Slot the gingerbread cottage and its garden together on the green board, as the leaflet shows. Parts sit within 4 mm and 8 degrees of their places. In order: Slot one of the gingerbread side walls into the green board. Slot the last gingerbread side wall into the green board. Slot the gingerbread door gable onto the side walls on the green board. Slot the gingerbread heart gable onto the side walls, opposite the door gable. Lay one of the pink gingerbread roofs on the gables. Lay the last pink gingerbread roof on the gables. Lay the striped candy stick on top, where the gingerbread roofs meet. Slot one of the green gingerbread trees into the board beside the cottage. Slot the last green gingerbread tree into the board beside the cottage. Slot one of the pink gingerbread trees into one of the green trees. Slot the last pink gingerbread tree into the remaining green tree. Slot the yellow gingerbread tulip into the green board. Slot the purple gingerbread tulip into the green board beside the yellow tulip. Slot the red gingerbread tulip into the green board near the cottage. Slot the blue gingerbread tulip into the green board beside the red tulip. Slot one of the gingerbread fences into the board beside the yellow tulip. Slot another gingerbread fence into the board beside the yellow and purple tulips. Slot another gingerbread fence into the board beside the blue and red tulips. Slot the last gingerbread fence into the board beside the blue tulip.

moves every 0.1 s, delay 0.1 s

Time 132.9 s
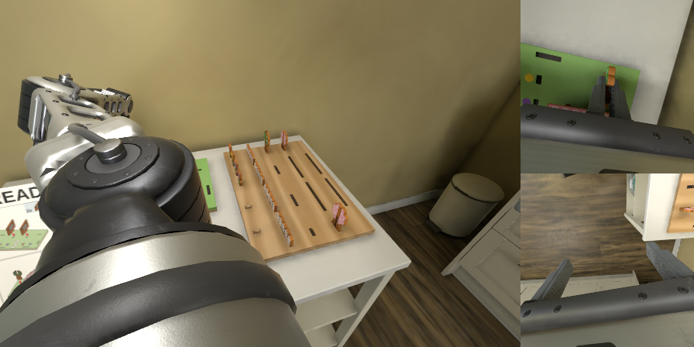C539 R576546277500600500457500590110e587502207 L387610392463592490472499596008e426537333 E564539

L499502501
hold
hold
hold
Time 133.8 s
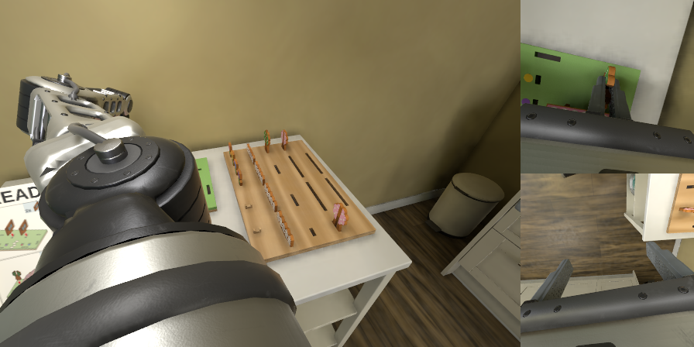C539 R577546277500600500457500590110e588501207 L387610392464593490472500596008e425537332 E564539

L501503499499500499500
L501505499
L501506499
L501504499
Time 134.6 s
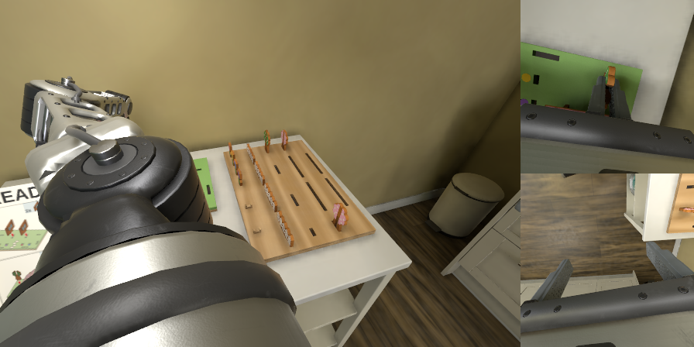C539 R577546277500600500457500590110e588502207 L387612392465593489472500596019e426538332 E564539

hold
hold
L500494500
L500483500
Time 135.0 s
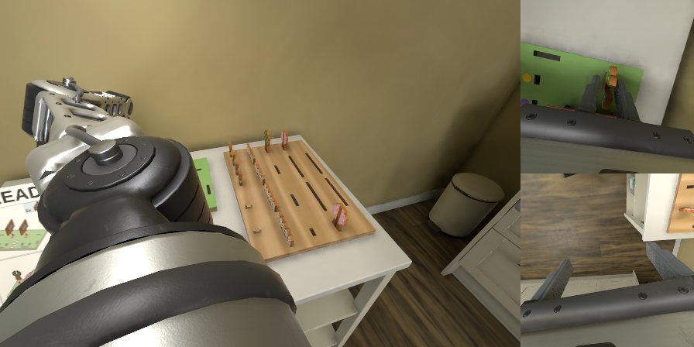C539 R577546277500600500457500590110e588501206 L387612392465593489472501596024e426537332 E564539

L501471500
L502463501
L510462504
L525465510
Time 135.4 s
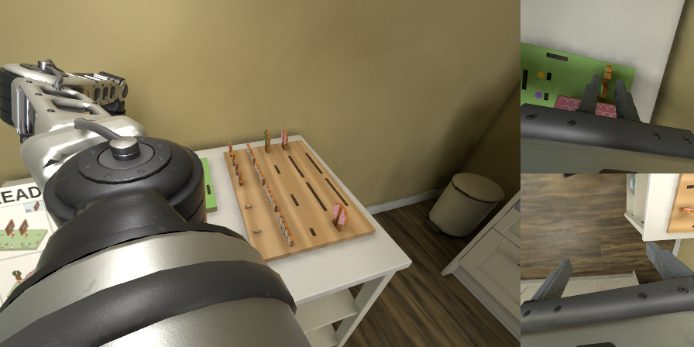C539 R577546277500600500457500590110e588502207 L389597392465593489472501596024e424530330 E564539

L532474513500504500500
L530486513501510501500
L525494511501514502500
L524497511501517502500
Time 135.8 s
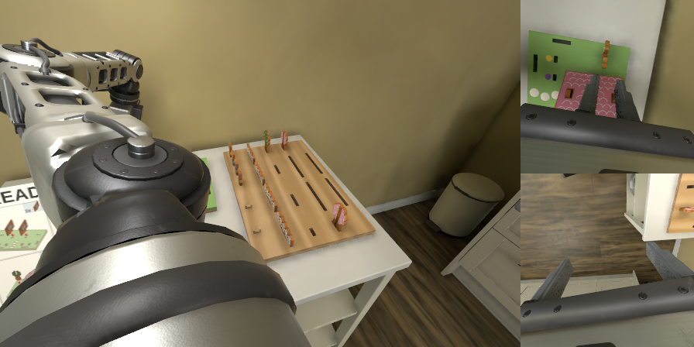C539 R577546277500600500457500590110e588502207 L402589398463593495485499599024e424525330 E564539

L529498514501518502500
L537499517502518502500
L544500520501519502500
L548500521501519502500
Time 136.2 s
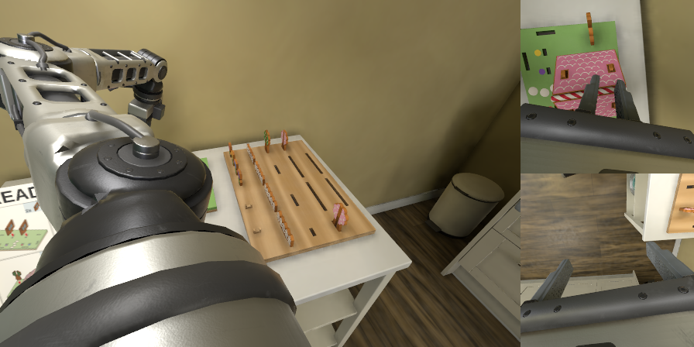C539 R577546277500600500457500590110e588502207 L418588405460591507513498599024e426524331 E564539

L549500521502518502500
L548500521502518502500
L548500520501518502500
L548500520501518502500
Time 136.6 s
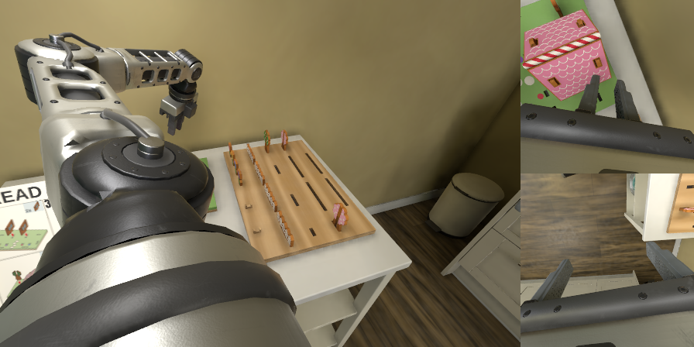C539 R577546277500600500457500590110e588502207 L439588414461590521540496592024e433526338 E564539

L549500521502519502500
L549499521502519502500
L549499521501518502500
L549500521501518502500
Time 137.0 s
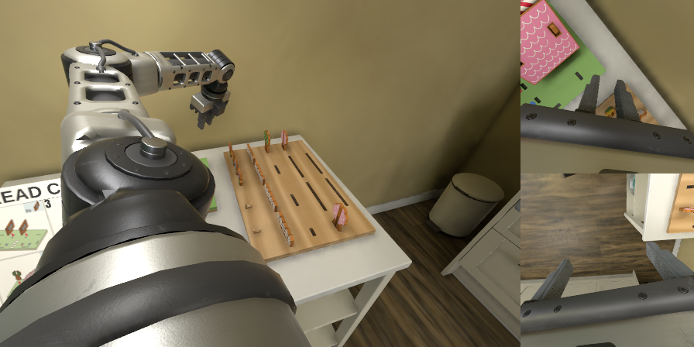C539 R577546277500600500457500590110e588501207 L461588423466588533564497577024e442530344 E564539

L549500520502518502500
L549499520502518503500
L546500519502519503500
L541501517502519502500
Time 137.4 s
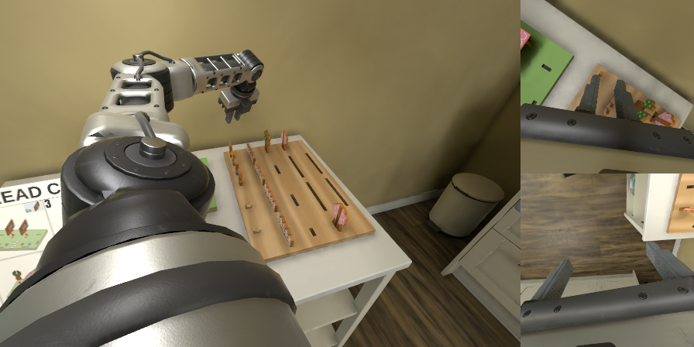C539 R577546277500600500457500590110e588501207 L482588432473586543583498555024e455535350 E564539

L533501514502518502500
L526501511502518502500
L525504510501515501500e512502503
L527508511501510501500e522503505
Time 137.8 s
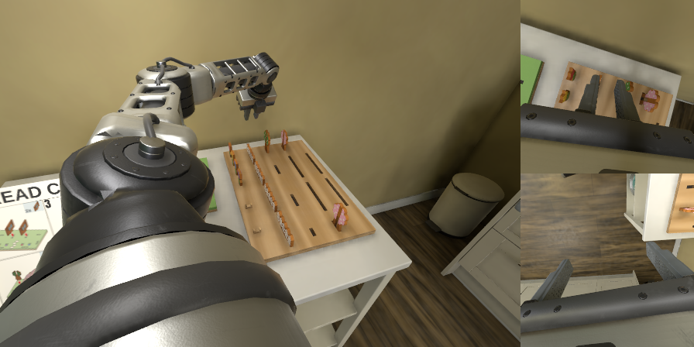C539 R577546277500600500457500590110e588502207 L495589437483584551595500532024e462537352 E564539

L529514511501505501500
L526521510500502500500
L518523507
L509519503
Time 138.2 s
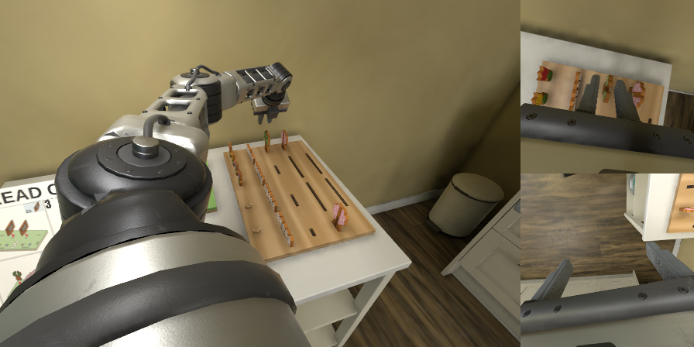C539 R577547277500600500457500590110e588502206 L506597441485584552596500527024e475542353 E564539

L502512501
L500505500
hold
hold
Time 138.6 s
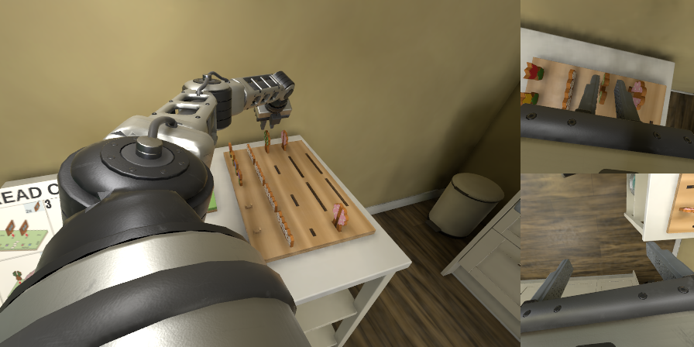C539 R577546277500600500457500590110e588502206 L507601441485584552596500527024e477543353 E564539

hold
L499509500
L500518500
L500523500
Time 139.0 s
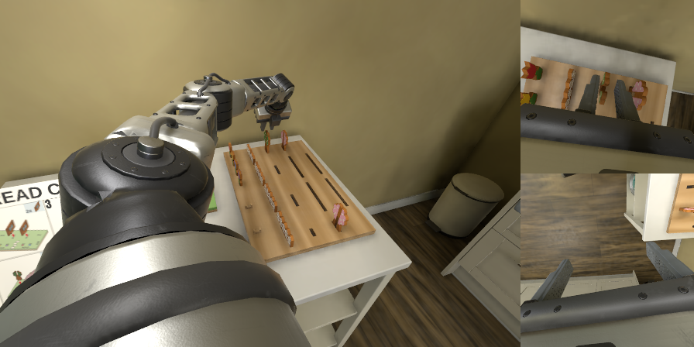C539 R577546277500600500457500590110e588502207 L507604441485584552596500527024e478545353 E564539

L500523500
L500519500
L500513500
L500507500
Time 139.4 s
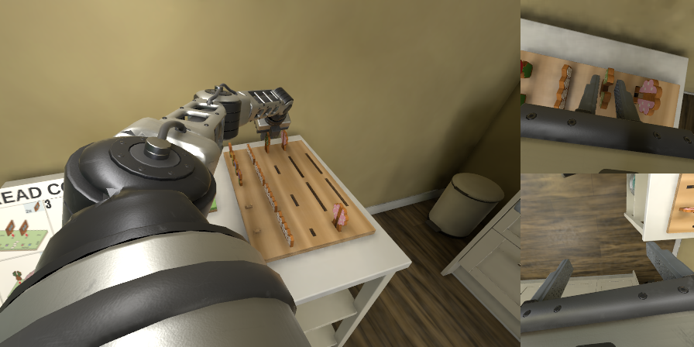C539 R577546277500600500457500590110e588502206 L507613441485584552596500527024e481548352 E564539

hold
hold
L500500500500500500476
hold
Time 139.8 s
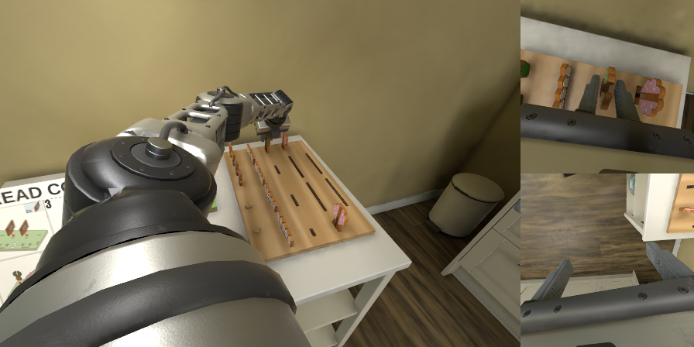C539 R577546277500600500457500590110e588502207 L507613441485584552596500527009e481549352 E564539

hold
hold
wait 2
L500489500
L499478499
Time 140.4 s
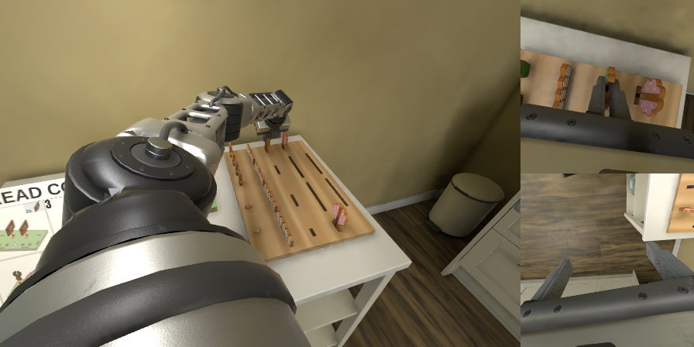C539 R577547277500600500457500590110e588502206 L507612441485584552596500527008e480548352 E564539

L492467496
L484461493
L476467489500497500500
L473478487500492500500
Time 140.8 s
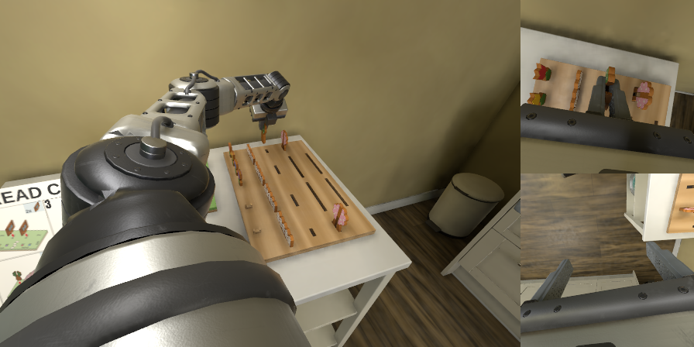C539 R577546277500600500457500590110e588502207 L501597438484584552596500529008e467540352 E564539

L476489489500487500500
L482495492500483500500
L485497493500481500500
L485497492500481500500
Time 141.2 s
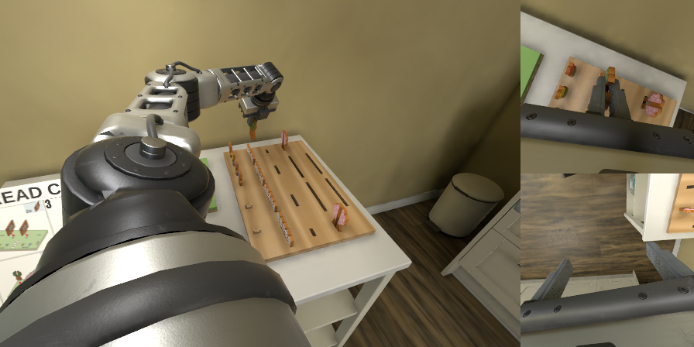C539 R577546277500600500457500590110e588502207 L492593434473584547586500551008e463539352 E564539

L483498491500481500500
L481498490499480500500
L479499489499480500500
L478499489500481501500
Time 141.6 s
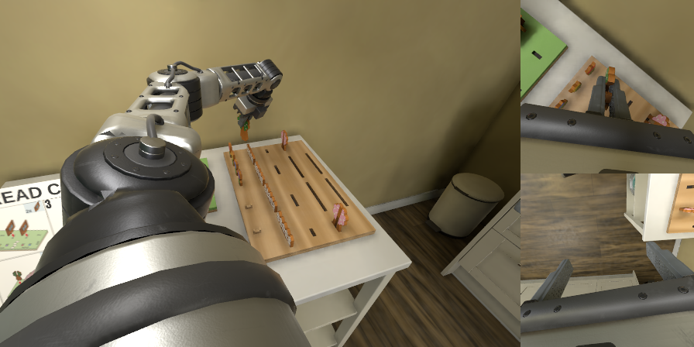C539 R577546277500600500457500590110e588502206 L483592430460584536567500574008e463539352 E564539

L476500488500481501500
L475501486500481500500
L473501485500481500500
L473500486500481500500
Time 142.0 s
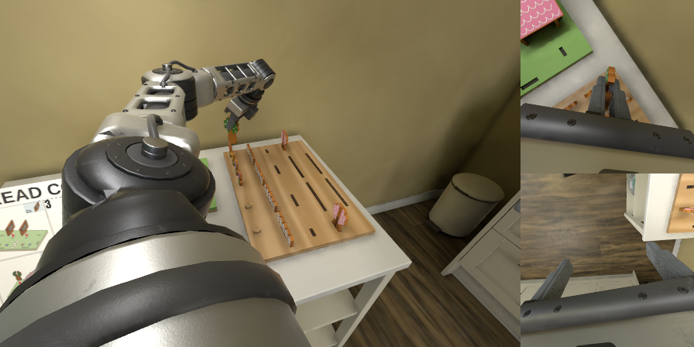C539 R577546277500600500457500590110e588502207 L472592424451584524543500590008e460538351 E564539

L475501486499481500500
L477501487499481500500
L480502488500481500500
L481502488500481500500
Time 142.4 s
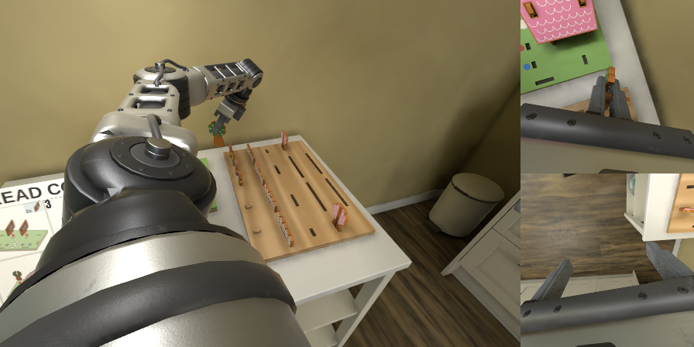C539 R577546277500600500457500590110e588502207 L462593418446584508515500599008e458538351 E564539

L483502489500481500500
L486503491500481500500
L489504492500481500500
L489504492500482501500
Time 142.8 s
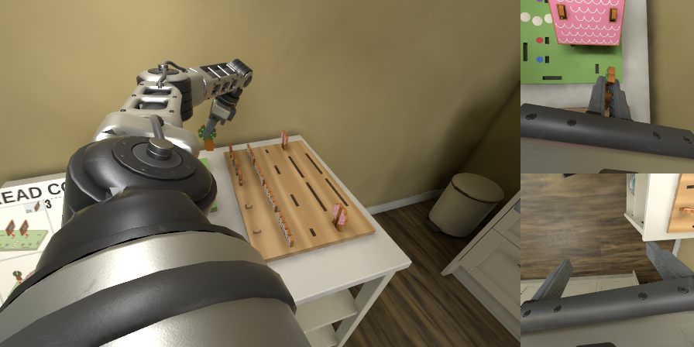C539 R577546277500600500457500590110e588502206 L455594414446584492485500599008e461539351 E564539

L484507490500487501500
L479512489500493500500
L478520489
L483526491
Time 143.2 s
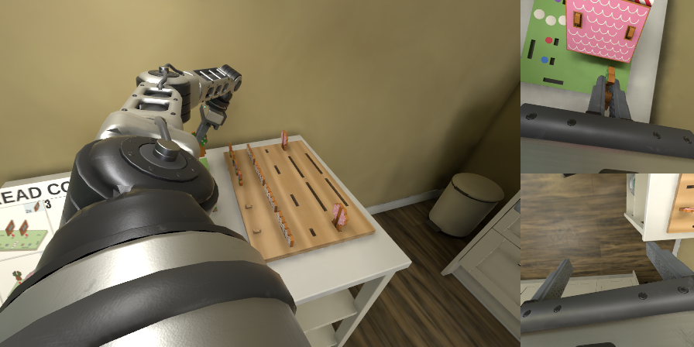C539 R577546277500600500457500590110e588502207 L447600410447584485472500596008e457539350 E564539

L490524495
L497517499
L500510500
L500505500500500500500
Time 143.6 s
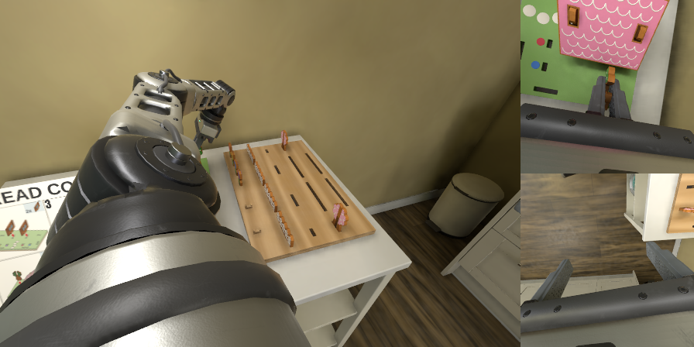C539 R577546277500600500457500590110e588502206 L445608408447584485473500596008e456541350 E564539

hold
hold
L501500500
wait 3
L500501501
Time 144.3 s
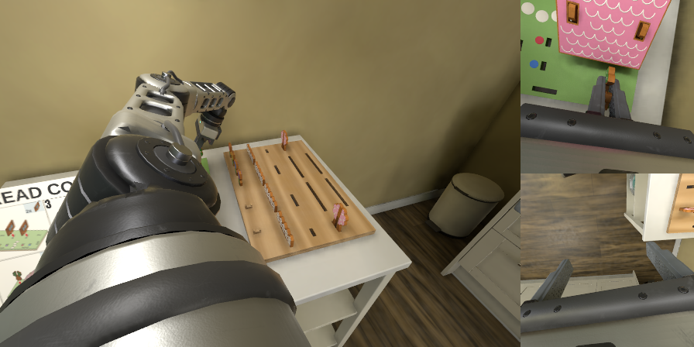C539 R577546277500600500457500590110e588502207 L445609408447584485472500596008e457541350 E564539

hold
L501502501
L501503501
L500504501
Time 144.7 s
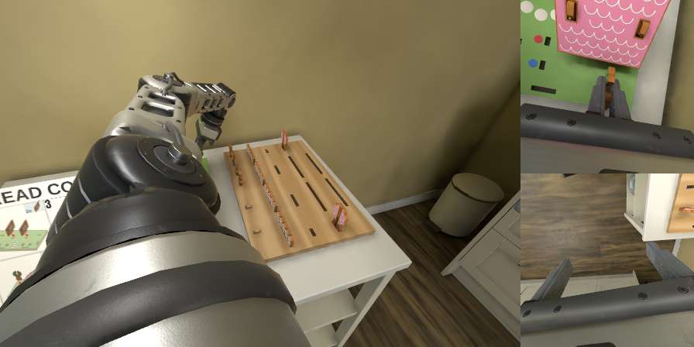C539 R577546277500600500457500590110e588502207 L445610409448584485472500596008e458542350 E564539

L499505500
L500505499
L500504500
L500504500
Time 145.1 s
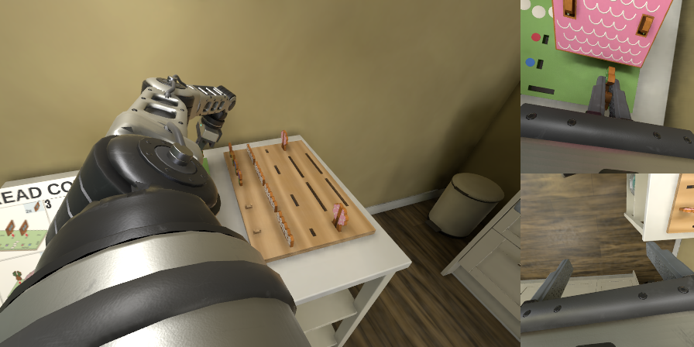C539 R577546277500600500457500590110e588502207 L445612409447584485472500596008e459543350 E564539

L500505500
L500504500
hold
hold
L500502500500500500516
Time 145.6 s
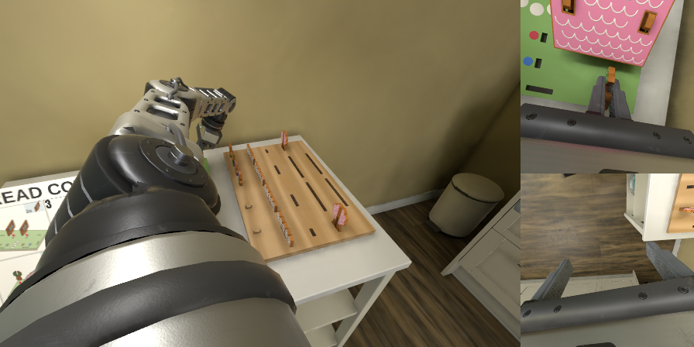C539 R577546277500600500457500590110e588502207 L445613409447584485472500596008e459544350 E564539

hold
L500501500
hold
L500497500
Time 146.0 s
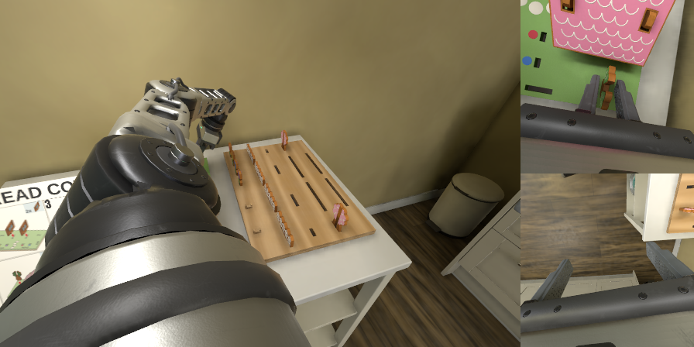C539 R577546277500600500457500590110e588502207 L445613409447584485472500596024e459544350 E564539

L500488500
L500476500
L501465499
L504460497
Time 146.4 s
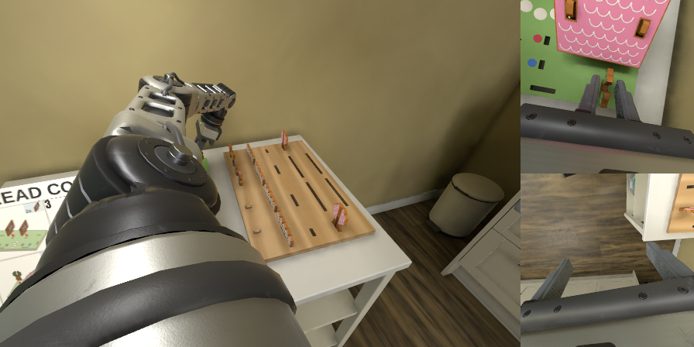C539 R577546277500600500457500590110e588502207 L445606409447584485472500596024e455539350 E564539

L517462490
L530469484499501499500
L530481485498506497500
L523492488497512496500
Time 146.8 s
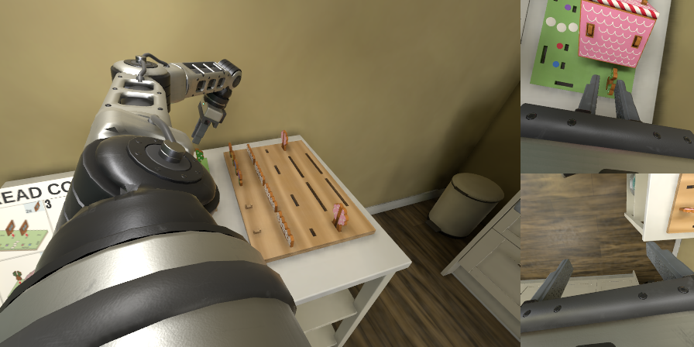C539 R577546277500600500457500590110e588502207 L454591404448584486474501597024e449533348 E564539

L521498489496516494500
L524500489496517493500
L530500485496517493500
L536501482496518493500
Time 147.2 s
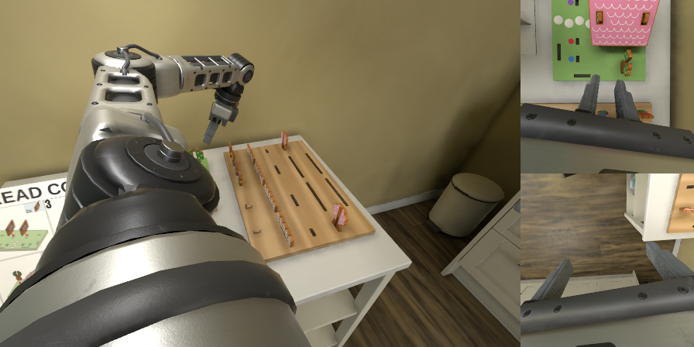C539 R577546277500600500457500590110e588502207 L464589399453588493499507600024e446530346 E564539

L540501480497518493500
L542501479497517494500
L543502478496517494500
L543502478496518493500
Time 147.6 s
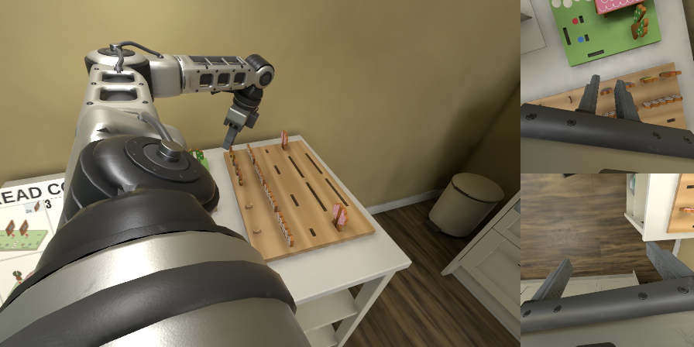C539 R577546277500600500457500590110e588502207 L482590390461592501526510596024e447531346 E564539

L542501478496517493500
L542501477496517493500
L543502477496518493500
L543502478496518494500
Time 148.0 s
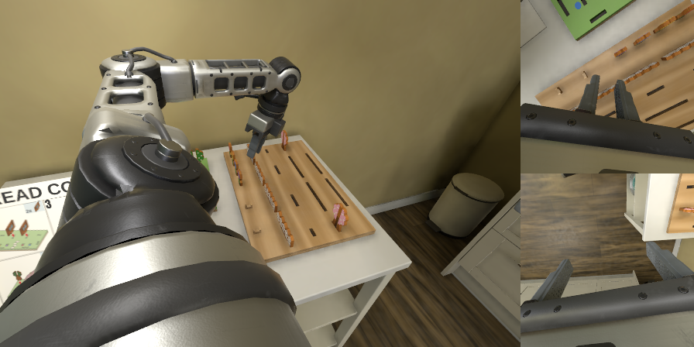C539 R577546277500600500457500590110e588502207 L501590379472596504552512584024e451534348 E564539

L543501478496517494500
L543501477496517493500
L543501477496517493500
L542501478497517493500e521507505
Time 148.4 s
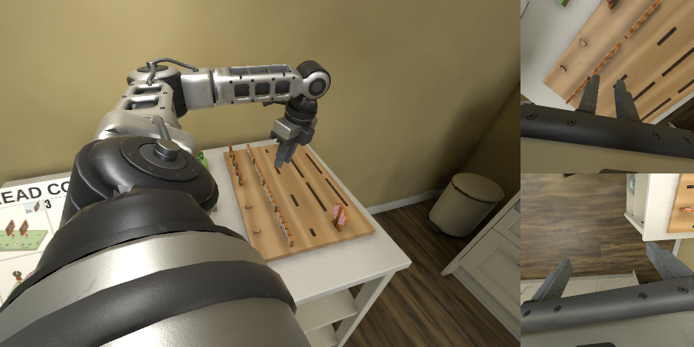C539 R577546277500600500457500590110e588502207 L520591369482598505574510566024e461539351 E564539

L537502480497518493500
L532502483496518493500
L526503486496517493500
L521504488497516494500
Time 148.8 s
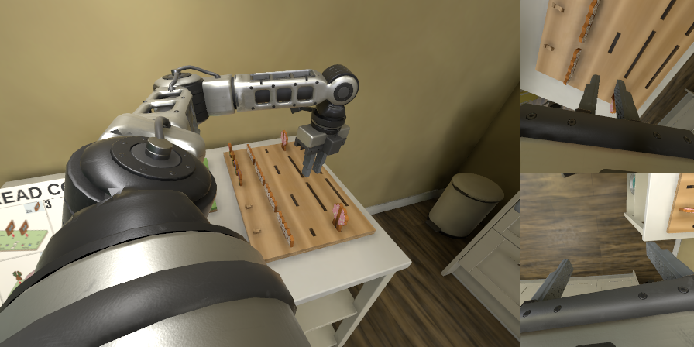C539 R577547277500600500457500590110e588502207 L535592361494600503590505544024e468541352 E564539

L522507487498513495500
L525510486498508497500
L525518487499504499500
L522524488
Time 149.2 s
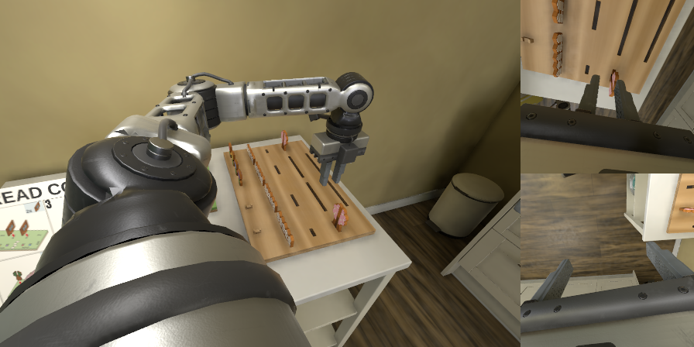C539 R577547277500600500457500590110e588502207 L546595355500600500596500528024e475546352 E564539

L514522492
L505516497
L501508500
L500503500
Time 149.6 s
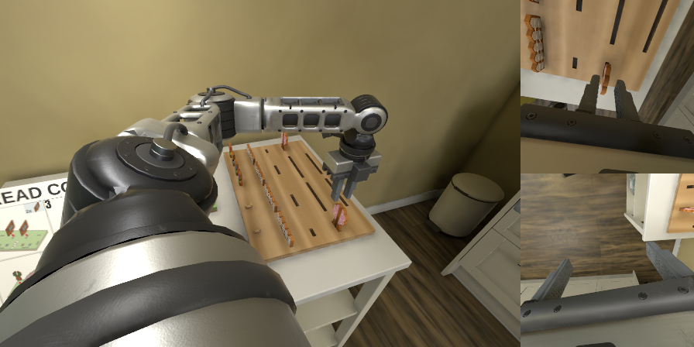C539 R577547277500600500457500590110e588502207 L551604352500600500596500527024e479549352 E564539

hold
hold
L500507500
L500515500
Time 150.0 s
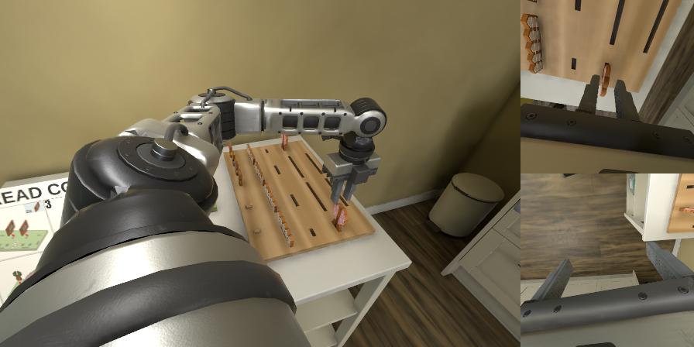C539 R577547277500600500457500590110e588502207 L551605352500600500596500527024e479549352 E564539

L500519499
L500519500
L500516500
L500512500
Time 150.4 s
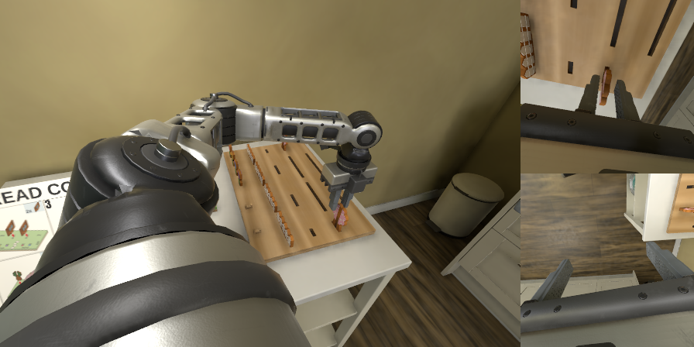C539 R577547277500600500457500590110e588502207 L551613352500600500596500527024e479552351 E564539

hold
hold
L500500500500500499476
hold
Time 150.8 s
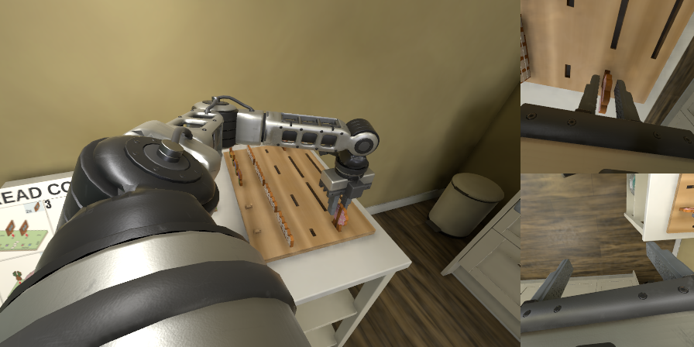C539 R577547277500600500457500590110e588502207 L551615352500600500596500527023e479552351 E564539

hold
hold
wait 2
L500490500
L499478501
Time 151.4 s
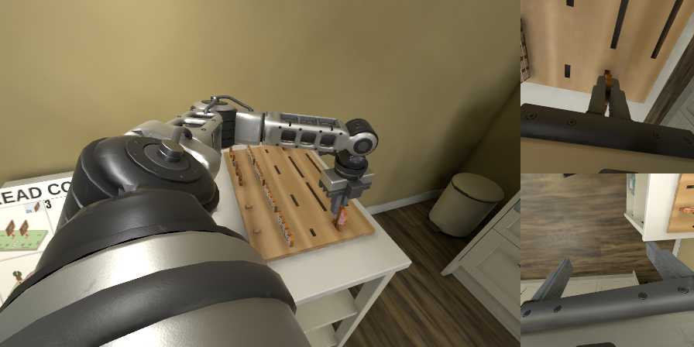C539 R577547277500600500457500590110e588502206 L551615352500600500596500527007e479552351 E564539

L493466502
L485460503
L474464505499498501500
L468472507499495501500
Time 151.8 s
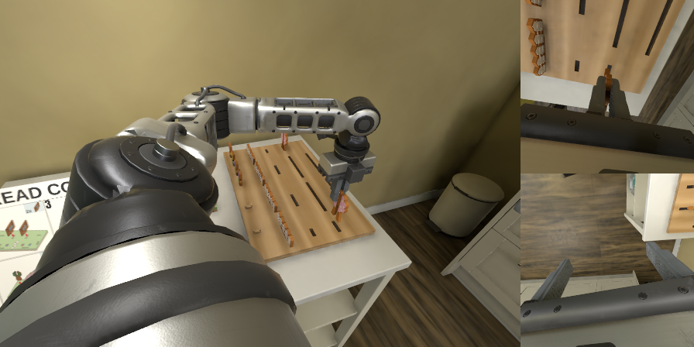C539 R577547277500600500457500590110e588502207 L546600353501600500596499528007e472545352 E564539

L473482506500490500500
L480491504500484500500
L483495504500481500500
L482495504500481500500
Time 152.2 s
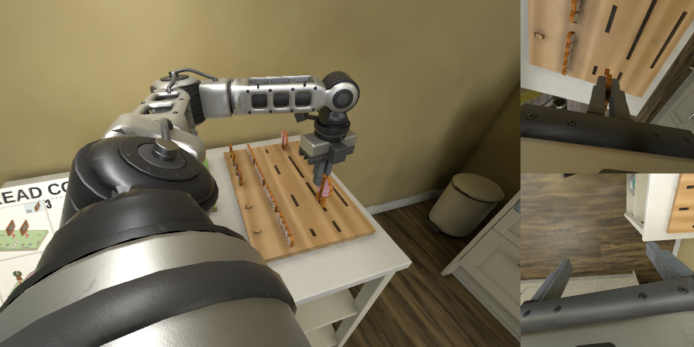C539 R577547277500600500457500590110e588502207 L535593356501600500589500545007e462540351 E564539

L479495504500481500500
L477495505499481501500
L473495506499481501500
L470495507500481500500
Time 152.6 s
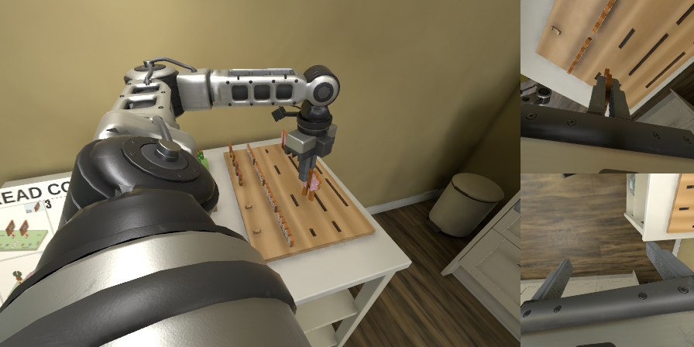C539 R577547277500600500457500590110e588502207 L525590358500600499572500569007e452534349 E564539

L467496507500481500500
L466496507500481500500e472482485
L466496507500481500500e472484483
L466496507500481500500
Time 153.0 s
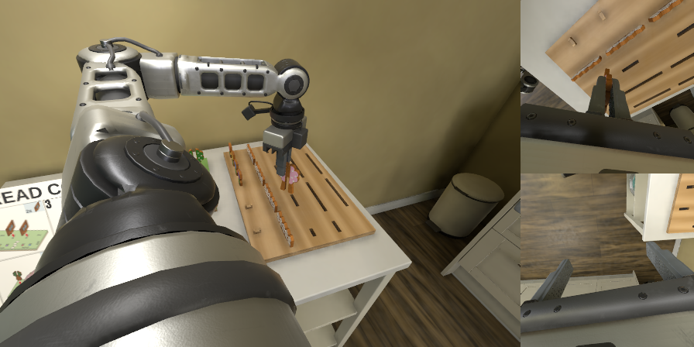C539 R577546277500600500457500590110e588502206 L511588361501600500549500587007e439526342 E564539

L466496507500482501500
L466496508500482501500
L466496508500481500500
L465496508500481500500
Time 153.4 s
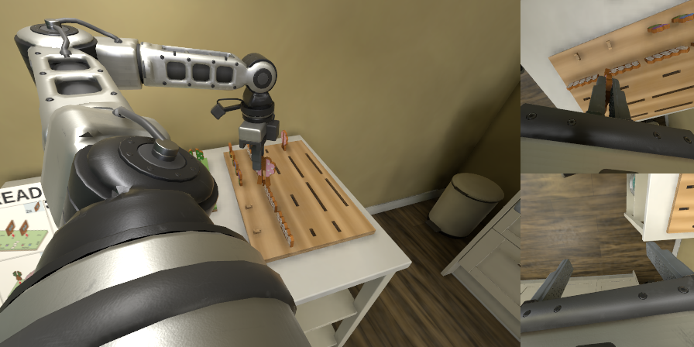C539 R577547277500600500457500590110e588502206 L496587364500600500522500598007e430519334 E564539

L466496508500481500500
L466496507500481501500
L466495507500481500500
L466495507500481500500
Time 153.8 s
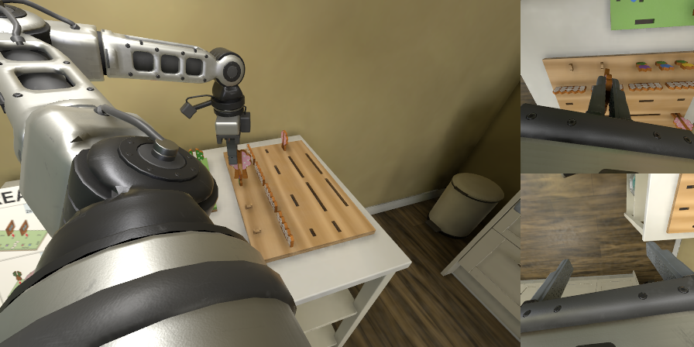C539 R577547277500600500457500590110e588502206 L480585368500600500493500600007e423514325 E564539

L466496508500481500500
L466496508500481500500
L466496508500481501500
L466496507500481501500
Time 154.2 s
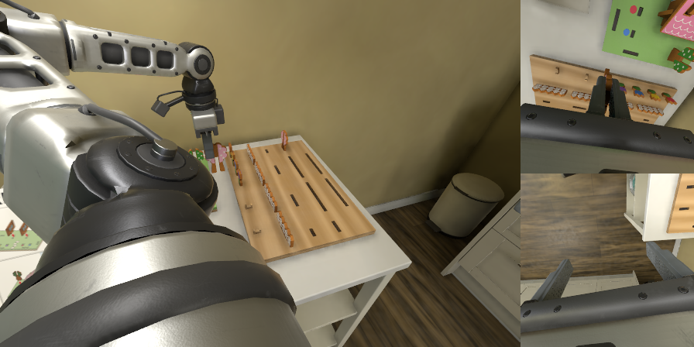C539 R577547277500600500457500590110e588502206 L465583371500600500464500593007e419510318 E564539

L466496507500481500500e493499487
L466496508500481500500
L466496507500482500500
L466495507500481500500
